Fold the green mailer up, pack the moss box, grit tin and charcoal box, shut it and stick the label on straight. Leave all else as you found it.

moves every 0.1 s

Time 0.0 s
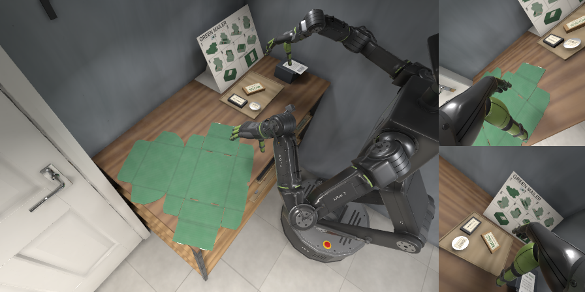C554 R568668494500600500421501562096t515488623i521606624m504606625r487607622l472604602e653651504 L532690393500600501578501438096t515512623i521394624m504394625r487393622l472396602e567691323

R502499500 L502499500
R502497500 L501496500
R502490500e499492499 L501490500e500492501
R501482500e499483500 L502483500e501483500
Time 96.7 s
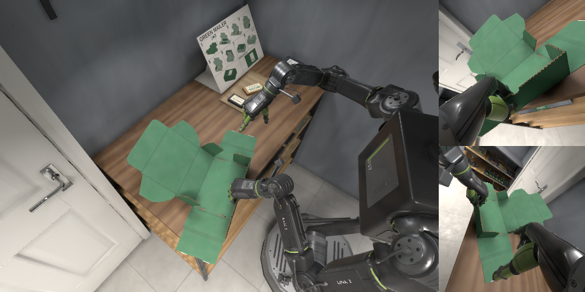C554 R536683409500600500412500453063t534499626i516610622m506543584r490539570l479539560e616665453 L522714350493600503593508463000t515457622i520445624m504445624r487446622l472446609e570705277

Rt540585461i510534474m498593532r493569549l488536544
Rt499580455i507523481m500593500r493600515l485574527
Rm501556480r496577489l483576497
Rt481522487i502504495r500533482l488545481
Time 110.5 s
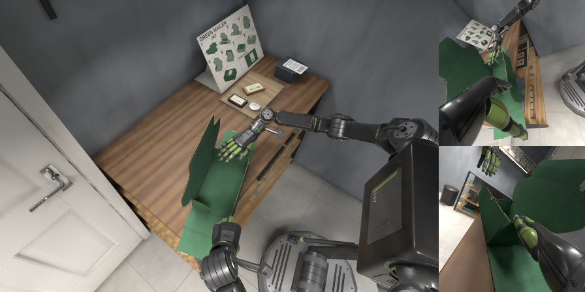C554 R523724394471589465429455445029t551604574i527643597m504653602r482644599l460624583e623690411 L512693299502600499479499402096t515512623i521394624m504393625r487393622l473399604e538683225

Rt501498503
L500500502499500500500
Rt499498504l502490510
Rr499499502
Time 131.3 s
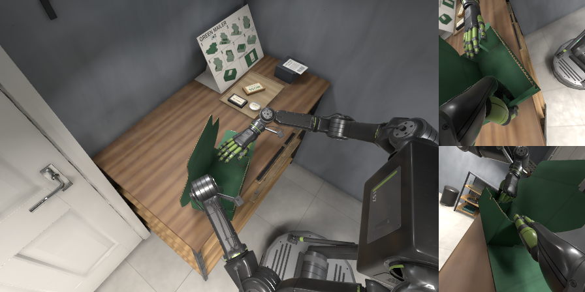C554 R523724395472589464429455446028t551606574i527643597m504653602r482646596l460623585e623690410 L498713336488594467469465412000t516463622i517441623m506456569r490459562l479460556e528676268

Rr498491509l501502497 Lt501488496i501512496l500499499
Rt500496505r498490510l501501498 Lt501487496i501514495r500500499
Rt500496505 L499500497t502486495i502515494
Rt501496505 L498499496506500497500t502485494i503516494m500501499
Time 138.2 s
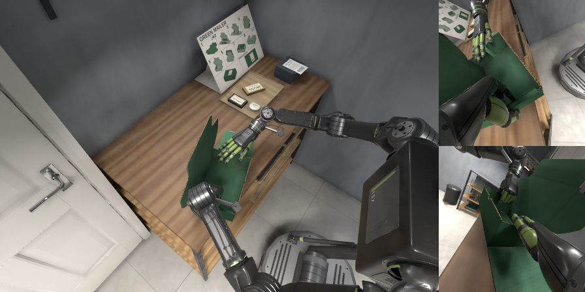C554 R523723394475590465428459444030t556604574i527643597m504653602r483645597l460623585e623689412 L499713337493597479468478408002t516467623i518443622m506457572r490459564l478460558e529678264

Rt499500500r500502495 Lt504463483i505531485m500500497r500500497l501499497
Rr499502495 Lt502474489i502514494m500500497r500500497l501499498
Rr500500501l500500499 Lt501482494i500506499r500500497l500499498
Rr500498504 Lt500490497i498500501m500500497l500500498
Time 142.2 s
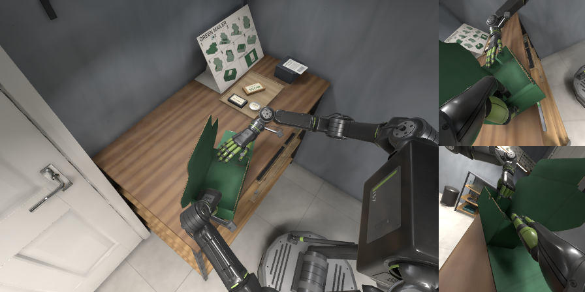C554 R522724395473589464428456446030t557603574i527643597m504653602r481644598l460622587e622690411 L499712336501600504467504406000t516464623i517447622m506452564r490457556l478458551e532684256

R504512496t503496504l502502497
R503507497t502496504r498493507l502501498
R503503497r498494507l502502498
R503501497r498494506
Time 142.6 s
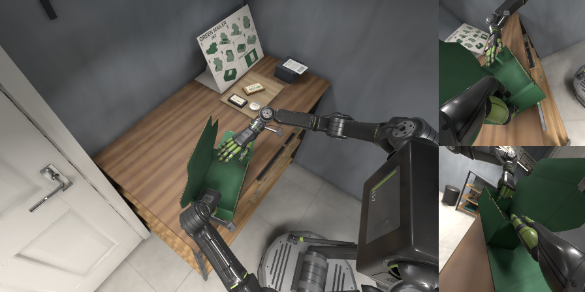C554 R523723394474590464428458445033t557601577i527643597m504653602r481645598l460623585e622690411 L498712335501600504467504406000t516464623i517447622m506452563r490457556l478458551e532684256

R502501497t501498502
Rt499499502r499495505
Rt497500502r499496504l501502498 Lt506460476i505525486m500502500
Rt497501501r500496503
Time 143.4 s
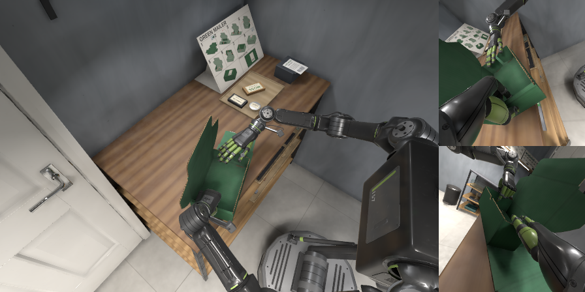C554 R523723394475590465428459444031t554602577i527643597m504653602r481641601l461623585e623689411 L498712335501600504467504406000t516465623i517447623m506452563r490457556l478458551e532684256

Rt496503498r501499501 L500508498t504474488i502510495
Rt498502497r501499501l500501498 L500511497t503476490i501507497
Rt500501497r501500501l500501498 L500514497t503477491i499506498m500502500
Rt501501497r501500500 L500516497t501480493i501510496
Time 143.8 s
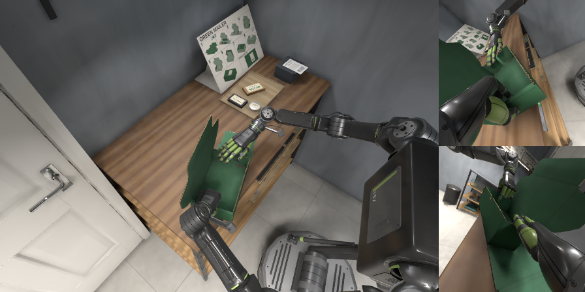C554 R523723394475590465428459444028t551605574i527643597m504653602r482643599l460623585e623689411 L498712336500600505467505406001t517466624i517448623m506453562r490457556l478458551e532684256

Rt504500500r501501499l500500498 L500518496t501481493i502509496
Rl500500498 L500519496i502507496
Rt503499501r500501499l500500497 L500520496t501481494i501506497
Rr500501499l500501497 L500521495
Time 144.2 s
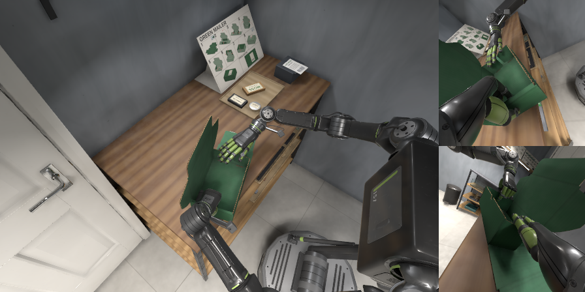C554 R524723394475590465428459444029t556604574i527643597m504653602r483644598l460624583e623689411 L498712336500600505467505406002t517468624i518449622m506453561r490457556l478458551e532684256

Rl500500497 L500521495t500481494
Rt501499501 L500521495i500505498
Rt500499501l500499500
Rl500499503 L500522495i501504498
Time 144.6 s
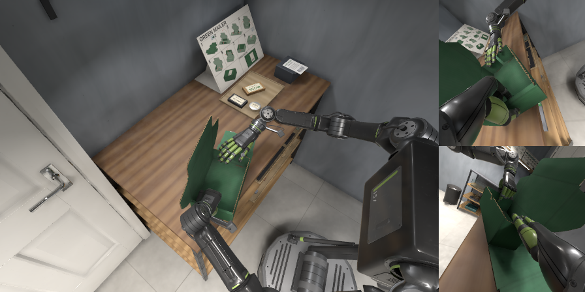C554 R524723394475591465428459444029t555604574i527643597m504653602r483645597l460624581e622689411 L498712336500600505467505406002t516469624i517449622m506453561r490457556l478458551e532684256

Rl500499504
Rl500498504
Rt500500501
Rr499500501l500498503
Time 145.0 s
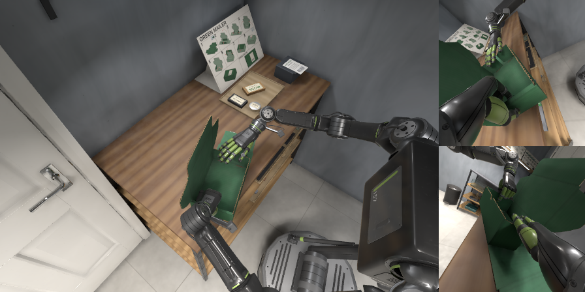C554 R524723394475590465428459444030t555604575i527643597m504653602r483645597l460624583e622689411 L498713336499600505467504406003t516469624i518449621m506453561r490457556l478458551e532684256

Rt501500500
R498504499t501500500r499500500l500497503
R498506499t502499500r500500499l501497503
R499509499t501500500r500500499
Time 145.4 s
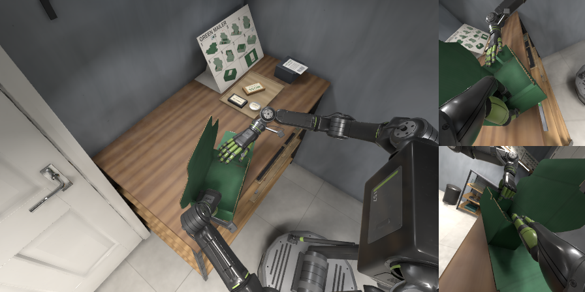C554 R523724394474590465428458444030t556604574i527643597m504653602r482646596l460624583e622690411 L498713336499600505467504406003t516469624i518449621m506453561r490457556l478458551e532684256

R499511500r500499501l500497504
R499513499
R499515499t501498502
R500516499t500498503l499495505
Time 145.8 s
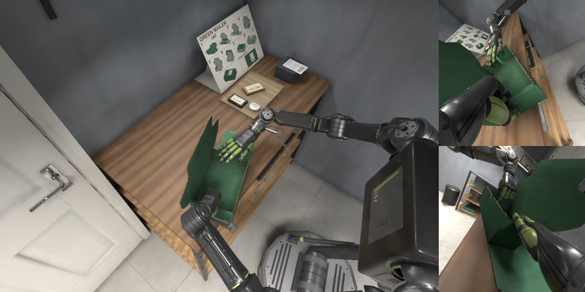C554 R523724394473589464429457445028t556605572i527643597m504653602r483646596l461625582e622690410 L498713336499600505467504406003t516469624i518449621m506453561r490457556l478458551e532684256

Rt500498503r500498503
Rt500498504l499494507
Rt500498504r499497503l498495506
Rr499498502l498494507 L497501500500500500500t501482494
R500517499t500497505r499498503l498493507 L498505498500500499500t500491497i500502499m500501501
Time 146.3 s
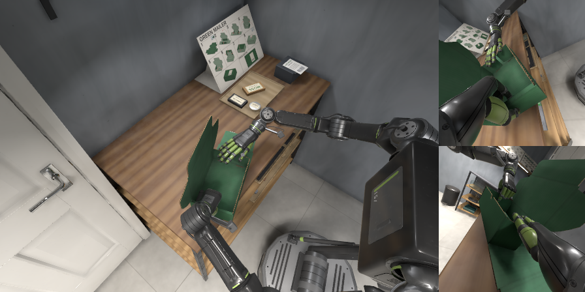C554 R523724394473589464429456445028t555605572i527643597m504653602r483646596l461625582e622690410 L498712336499600503467502406002t516468624i518448622m506453562r490457556l478458551e532683257

R500518499r499497503 L499511496502499496500t500502500i500501499m500500499
R502520499t500497506r499497504l498493508 L500511494t500503500i500499500
R502521499r498496504l498492508 L499508494500499496500t500505500i500496500
Rl500496504 L498504493t500512500i499485502m500502503r500501502l500501502
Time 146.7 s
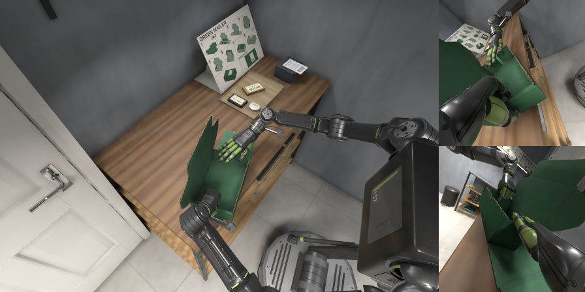C554 R523724394472589464429456445029t558605572i527643597m504653602r483647596l459619590e622690410 L498713336502600504467505406007t516472624i518446622m506453561r490457556l478458551e532684257

R501521498t500497506r498497503l501503497 L498500493t500508500i499486503m500503509r500501503l500501503
Rr498496504l501505495 L498490494t499510500i498483503m500505510r500502507l501503504
Rt499496507 L498479495501500498500t499517500i498477502m500502509l501502505
Rt498496508 L498471497502499498500t500527500i499469501m500500508l500500503
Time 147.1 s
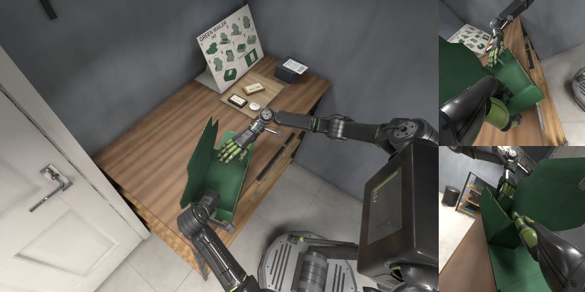C554 R522725394473589464429456445029t558605571i527643597m504653602r483646596l459621587e622690410 L498708333504600505468506405031t515486625i515423626m506457571r490460562l479461556e531682256

Rt497496508r498495505l501503497 L497471496502497497500t500524499i500474499m500499503r500500503l500500503
R503521499t497496509r497495505 L495478492503493495500t500516498i500483497m500500501
Rt496495510r497496504l502503497 L492487488505489491500r500500502
L490492485506487489500t500503499i500496499l500500501
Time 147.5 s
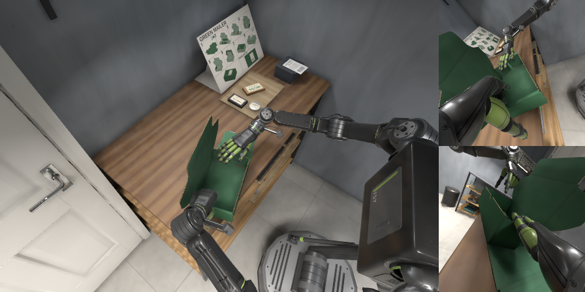C554 R523724394473589463428456446029t557604573i527643597m504653602r483644598l459623585e622690410 L496698330511599510478512403070t515511623i515396624m506456575r490460565l479461559e530681252

Rr497498503l502502498 L490494485506486489500
Rt496495509l502502497 L490494485506486489500
Rr496497504l502502497 L490494485506486489500r500500501
Rt496496509r496496505l503501499 L490494485506486489500
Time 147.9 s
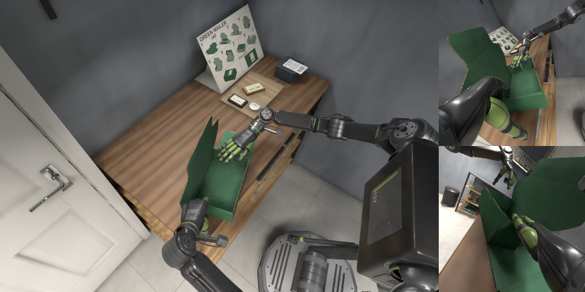C554 R522724394474589463428456446030t555604575i527643597m504653602r483645597l460624584e622690410 L493695323524594523502523403071t515512623i515395624m506456575r490460566l478461559e532683246

Rt498495508 L490494485506486489500
Rt496497508l502500499 L490494485506486490500
Rt496497507l502501498 L491494485506486490500
Rt496497507r497495505l503501498 L490495487506486489500
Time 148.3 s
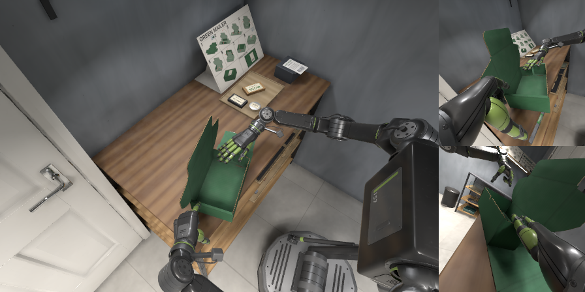C554 R523724394473589463429456446030t556603575i527643597m504653602r482645598l459623586e622690410 L490692316532587538527530409071t515512623i515395624m506456575r490460566l478461559e536686240

Rt496497506l503502497 L489496488506486489500
Rt497496508r498497503l503502497 L486498493506486489500
R502523500t499495508r498497503l503502497 L482501500506487489500
Rl502502496 L480503504506487489500
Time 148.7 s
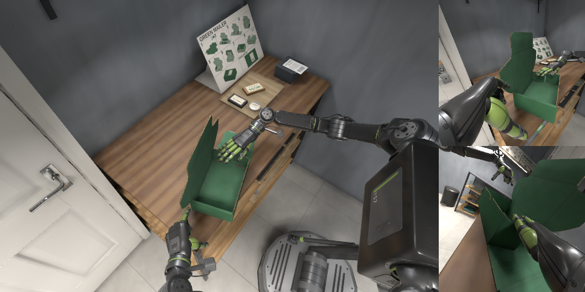C554 R523724394473589463429456446030t555604575i527643597m504653602r482644598l460623585e622690410 L484690313536577553550532420071t515512623i515395624m506456575r490460566l478461559e539689237

Rl502503495 L480503505506486490500
Rt499495507r498497503l502503494 L480503505506485490500
Rt499496507l502503494 L480503505506485489500
Rl501504493 L481503505506486489500
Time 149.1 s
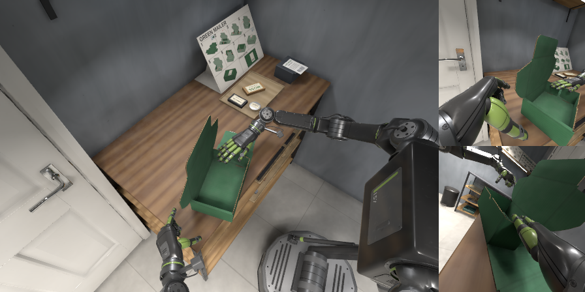C554 R522724394473589463428456446030t555604575i527643597m504653602r482644598l461624585e622690410 L476690315535565568571529436071t515512623i515395624m506456575r490460566l478461559e540691240

Rt499496507l501504493 L481503505506486490500
Rt499496506l501505491 L481503505506486490500
Rt500496506l501504492 L481504505506486489500
Rt500495507l500504492 L481503505506486489500
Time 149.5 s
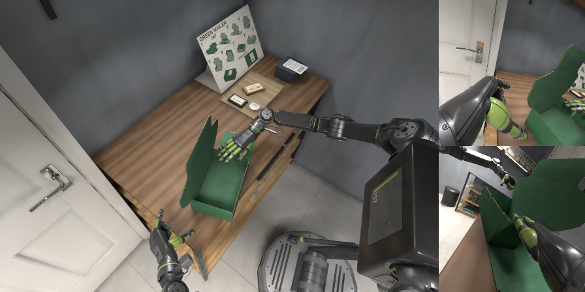C554 R522724394473589463428456446029t555605574i527643597m504653602r482645597l461626581e622690410 L467691316529552580587521455071t515512623i515395624m506456575r490460566l478461559e541693243

Rt500494508r498497504l500504492 L482502505506486490500
R503521499r498497504l500503492 L482502505506486490500
Rt501495508l500502493 L482503505506486490500
Rt503495507l499502495 L478502510505488491500
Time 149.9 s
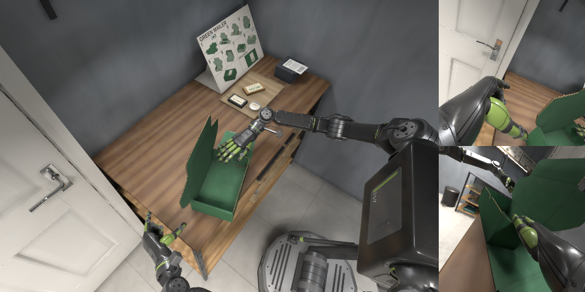C554 R522724394473589463428456446030t555604575i527643597m504653602r482646597l460630575e622690410 L459692318519540590597509476071t515512623i515395624m506456575r490460566l478461559e542694246

Rt501495507l499497503 L471502517503492494500
Rt499496507l499496507 L476501517501496497500
Rl500495508 L488501509
Rt499495507l501496507 L497501502499499500500
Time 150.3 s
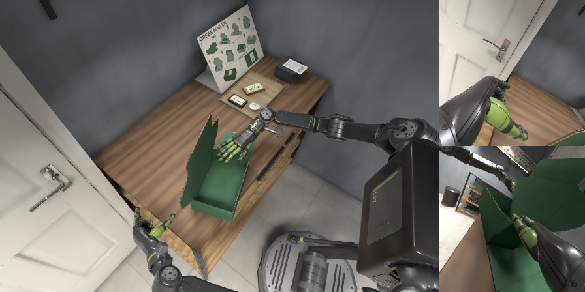C554 R522724394473589463429456445030t557603574i527643597m504653602r482645597l459627579e622690410 L450692324515536592598504483071t515512623i515395624m506456575r490460566l478461559e537690253

Rt499495507r499497503l501497505 L500500500
Rt499495507
Rt499496506l501496505
Rt500496506r499497503l501495506
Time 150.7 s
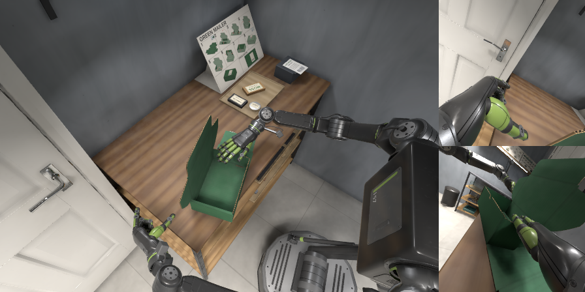C554 R522724394473589463429456446030t554604575i527643597m504653602r483644598l460626582e622690410 L450692324514536592599504483071t515512623i515395624m506456575r490460566l478461559e538690253

Rt501496506 L499500501
Rl501494507 L497501502
Rt500496506
Rl501493508
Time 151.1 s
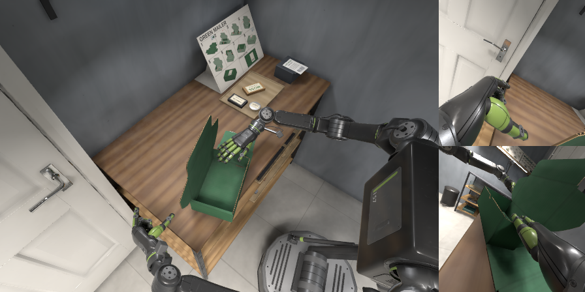C554 R522724394473589463429456446030t555603575i527643597m504653602r483643599l460625582e622690410 L450692324514536592599504483071t515512623i515395624m506456575r490460566l478461559e537690253

Rt499497505r498499502
Rl501492509
Rt501496505r498499501
Rr498499501l501491509
Rl501491509
Rt502496504r498499501l501491510 Li501500500m500500506r500500502
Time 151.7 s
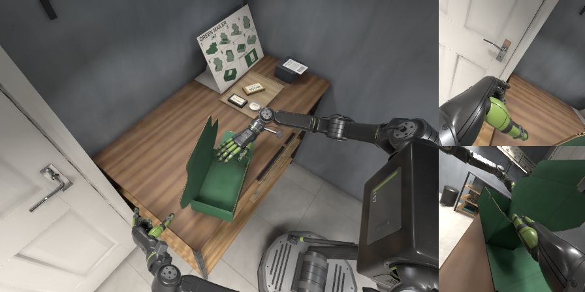C554 R522724394472589464429455446030t555603575i527643597m504653602r482645597l460625583e622690410 L450692324514536592599504483071t515512623i515395624m506456575r490460566l478461559e537690253

Li503500500m499494525r500503515l501502509
Rt503496504r499499501l501490511 Li505499500m498469544r498485543l500496531
Rt504496504r499498501 Li505499500m499444541r496447552l496469547
Rt499498505l500489511 Li502500500m500451522r497433534l492439533
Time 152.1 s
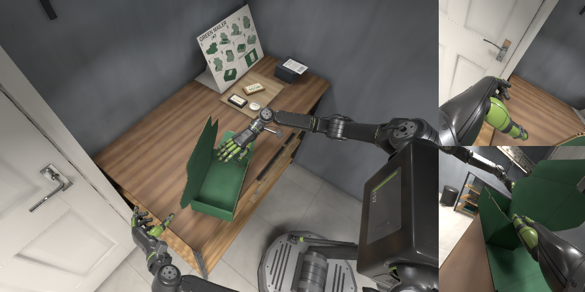C554 R522724394472589464429455446030t555603574i527643597m504653602r482644598l461625583e622690410 L450692324514536592599504483092t515512623i521394624m505415625r487428621l475445604e537690253

Rt503496504r499499501 Li501500500m499471504r500458511l492445511
Rt500497505r499498502l500488511 Lm499486500r501483498l498471496
Rt498498505 Lr500492499l501489495
Rt499498505r500500501l500488511 Lm500496500l501493496
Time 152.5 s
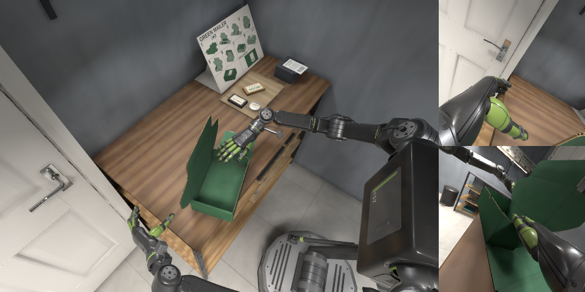C554 R522724394472589464429455446030t555604575i527643597m504653602r482643599l460624583e622690410 L450692324514536592599504483096t515512623i521394624m504394626r487395622l472399604e537690253

Rt497498504r500501499l500488512
Rt495499504 Ll500498499
Ll501500500
Rt495499504r501500501l501487513
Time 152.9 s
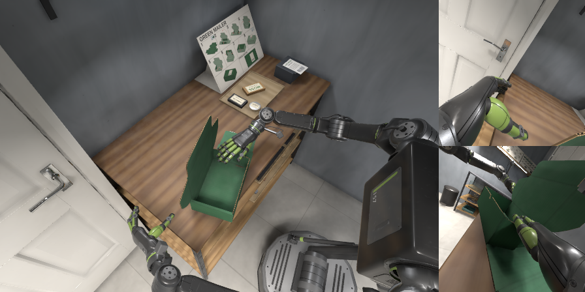C554 R522724394471589464429455445029t553605574i527643597m504653602r482644598l459624583e622691410 L450692324514536592599504483096t515512623i521394624m504393625r487393622l472396602e537690253

Rr501501500l501486513 Ll500499500
hold
Rl501486513
Rr500499501l501486513
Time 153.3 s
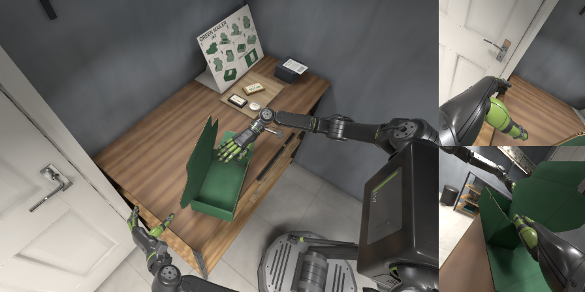C554 R522724394471589464430455445029t551605574i527643597m504653602r482646597l459624584e622691410 L450692324514536592599504483096t515512623i521394624m504393625r487393622l472396603e537690253

L503497505500500501500
Rl502485513 L510492510500500502500
Rr500500499l502485514 L514492515500500502500
L514496518
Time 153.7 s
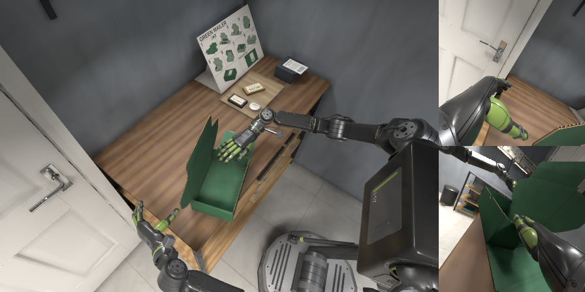C554 R522724394471589464429455445028t551606574i527643597m504653602r482645597l460618590e622691410 L454689328513537592598507484096t515512623i521394624m504393625r487393622l472396603e539692253

Rr500500499l502485514 L515500514
Rr500499501l500503498 L519500504
R503521499t497497507r500500501l500509492 L522500499
Rr499500500l500510491 L523500499t500501500
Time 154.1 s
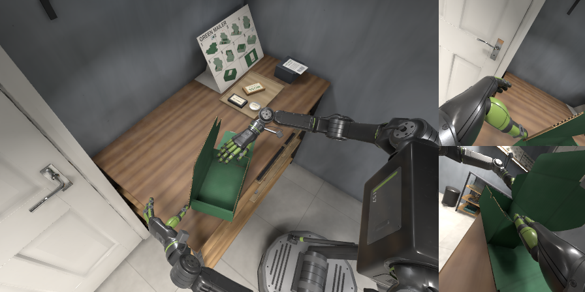C554 R522725394474589463428456445028t552606572i527643597m504653602r483647594l461617592e622690410 L463689329512537592599507484096t515509624i521394624m504393625r487393622l472396603e545697252

Rr499499502 L524501504
Rr499497504l500504496 L524501509t500505499
Rt496496508l500504496 L522501514500501500500t501505498
Rr499495506l501504495 L519501517t501506498
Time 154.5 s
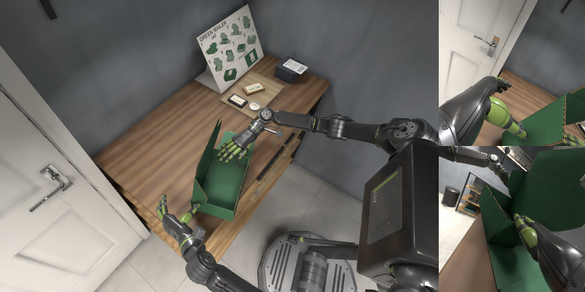C554 R522725394474589463428456446028t552606573i527643597m504653602r483648594l460621587e622690410 L472689333512537592599507484096t514510623i521394624m504393625r487393622l472396603e551702250

Rt498495508r499495506l501504495 L516501520
Rr498494507 L512501522t501505498
Rt498496508 L508501523e500500506
Rr498494507 L504501525e495497506
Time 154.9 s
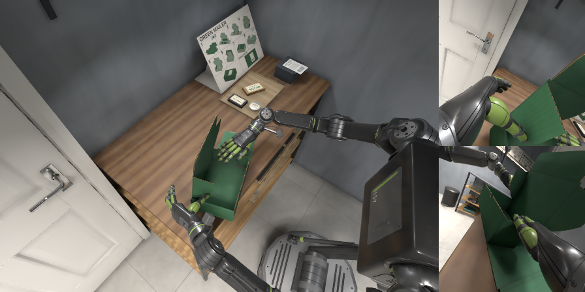C554 R522724394474589463428456446029t553605574i527643597m504653602r483646596l459623584e622690410 L477689342513537592598507484096t515515621i521394624m504393625r487393622l472396603e553703254

Rt497496508 L499501524t502500500e493495509
Rl502502498 L494501524t502499501e489492509
Rt496496507r498494507 L489501521t502498501e487491509
L486501517t501497501e486490508
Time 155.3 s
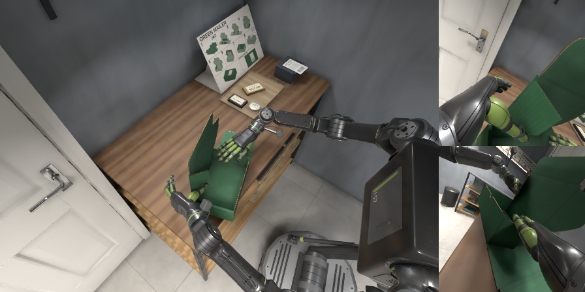C554 R522724394473589463428456446029t552605575i527643597m504653602r483646596l459624584e622690410 L475689351513537592598506483096t516516622i521394624m504393625r487393622l472396603e549700257

Rt496497507 L485501513t501496501e485489504
Rr498494506l503501499 L483500510e485488503
Rt497497506 L483501508t500496502e488489506
Rr498494506l503501500 L483500508499499501500t500496502
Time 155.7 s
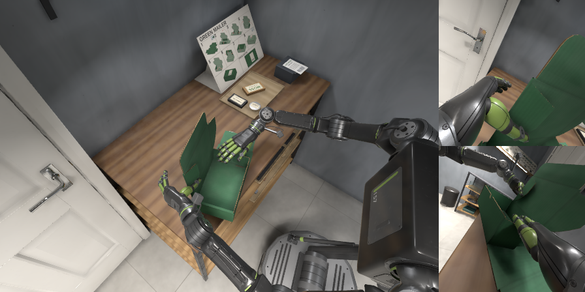C554 R522724394473589463428456446029t553604575i527643597m504653602r482644598l459624583e622690410 L469689356513537592598507483096t516515622i521394624m504393625r487393622l472396603e542695259

Rt497497505 L487500507t500495502
Rt497497505 L492501504500499500500t500494502
Rt495498505l504501499 Lt500494502
Rt495499505l504500500 Lt499493502
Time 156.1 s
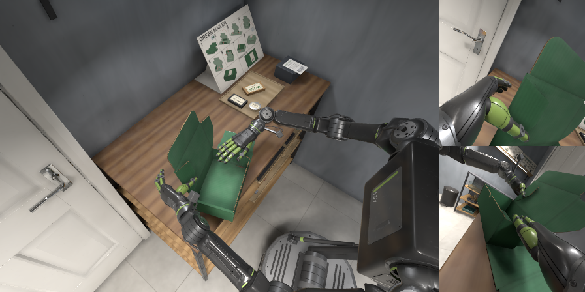C554 R522724394473589463428456446029t552604575i527643597m504653602r481645596l459624584e622690410 L467689357513537592598507484096t516515622i521394624m504393625r487393622l472396603e541693261

L503501499
Rr500494507l504500500 L512501494t499493502
Rt497498505r500494508l504500500 L517501490t500493502
Rt497497505r500494507l503500500 L519501488
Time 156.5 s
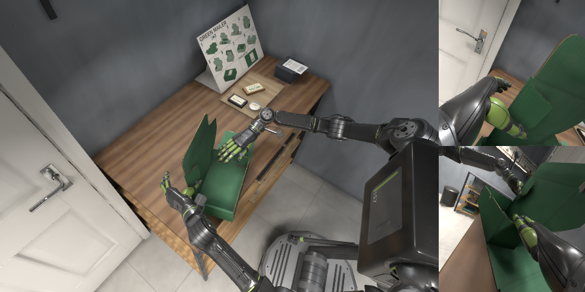C554 R522724394472589463429455446029t554605574i527643597m504653602r482646596l461622586e622690410 L472689354512537592599507484096t514510624i521394624m504393625r487393622l472396603e544696258

Rl502501498 L516501485
Rt498497505r499492508 L512501481500501499500
Rt496498505r499494506 L508501481t501499500
Rl501501497 L504501483t501500500
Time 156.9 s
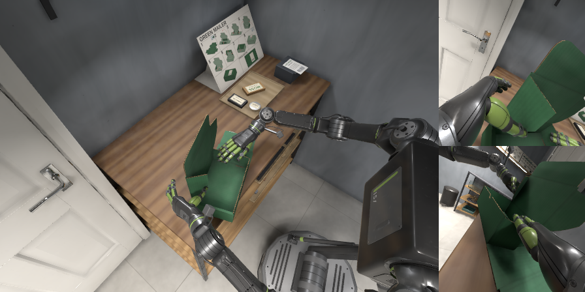C554 R522724394472589463429455446029t552605574i527643597m504653602r483644598l462622586e622690410 L477689346513537592598507484096t515508624i521394624m504393625r487393622l472396603e548700251

Rt495499505r498495505l500501497 L501500486t501501499
Rl500501496 L499500488t501502499
Rt496498505l500502496 L498501489t501502499
Rt498497505l500503495 L496502489t500503500
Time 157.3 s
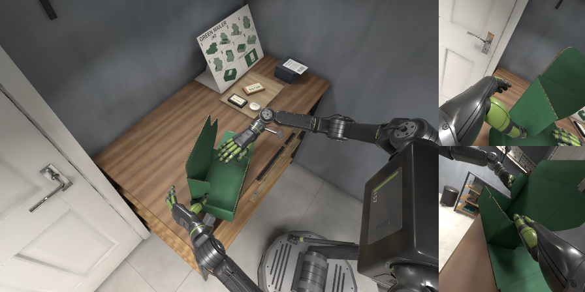C554 R522724394472589463429456446028t551606574i527643597m504653602r483644598l460623584e622690410 L478689340513537592598507484096t516510623i521394624m504393625r487393622l472396603e549700246

Rr498495505l500503494 L494501487
Rt497498506 L494501484
Rt496498506l501501497 L494500477
Rt496498506r498495506l502500500 L495498470
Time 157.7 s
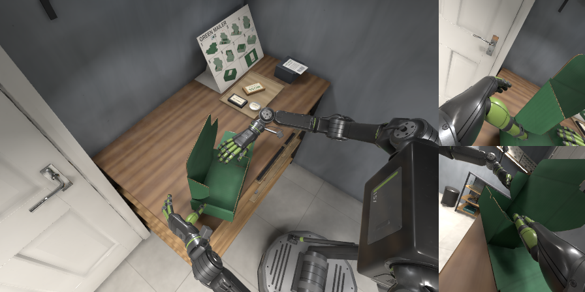C554 R522724394473589463429456445028t552606573i527643597m504653602r481643599l460625579e622690410 L476689331513537592598507484096t515512623i521394624m504393625r487393622l472396603e550699240

Rt497496506l501499503 L495497464
Rt499496507r499497504 L494495459
Rt499495507l501499504 L495495467
Rr499496504l501498503 L497497485
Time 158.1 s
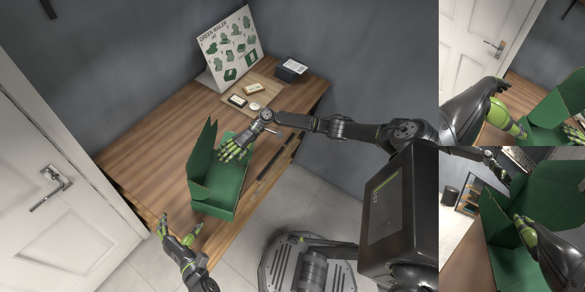C554 R522724394472589464429456446028t551605574i527643597m504653602r482645598l460626581e622690410 L474687315513537592598507484096t515512623i521394624m504393625r487393622l472396603e551696228

Rr499497504
Rt499497506r500497504
Rr499497504l500497504
Rt498497506r499493507l500497505
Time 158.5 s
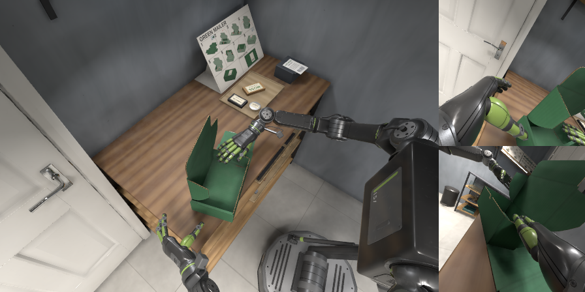C554 R522724394472589464429456445029t552605575i527643597m504653602r482646596l460625582e622690410 L474687315513537592598507483096t515512623i521394624m504393625r487393622l472396603e551696227

Rr499492508
Rt496498505r499494506 L499501502
Rt496498505r499498503l501495506
Rr499499502l501495507
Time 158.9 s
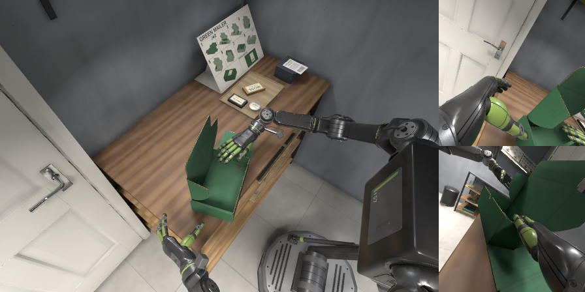C554 R522724394472589464429455446028t551605575i527643597m504653602r482645597l460625583e622690410 L474687316513537592598507483096t515512623i521394624m504393625r487393622l472396603e551696227

Rr499498502l501494507
Rl501494507
R504522499t497498504
R503515498503499494500r499495505
